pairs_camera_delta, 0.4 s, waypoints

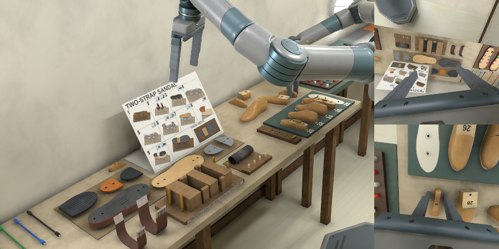R 535 -157 2398, 7 89 45, -72 37 -60, 42. L -9 -168 1446, -10 84 53, -44 44 -78, 128. Base. Camera 1001, -8 -89 -46

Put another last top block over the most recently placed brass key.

R: position x=-3 y=+1 z=+0 rotation rx=+0.3 ry=+0.6 rz=-0.2 grip=-4 | L: position x=+0 y=+0 z=+0 rotation rx=+0.1 ry=+0.0 rz=+0.0
